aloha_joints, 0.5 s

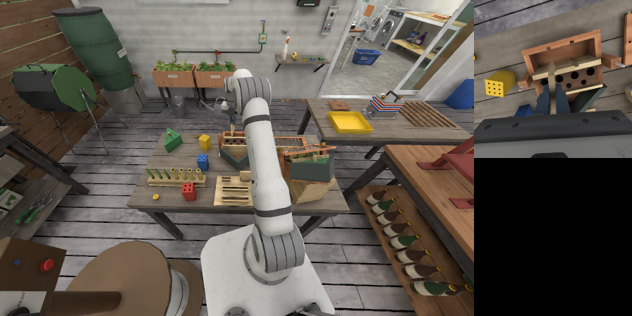R joints 6 50 66 0 65 22, 735 -74 212, 0 0 -100, -47 -88 0, 8. Torso joints 562. Base. Head -17 50. Camera -2 127 789, 62 -19 -76, -29 -96 0
[0.110, 0.870, 1.147, 0.003, 1.129, 0.376, 0.07, 0.562, 0.000, 0.000, 0.000, -0.299, 0.868]

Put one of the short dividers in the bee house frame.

[0.123, 0.981, 1.004, 0.002, 1.155, 0.207, 0.00, 0.562, 0.000, 0.000, 0.000, -0.299, 0.867]
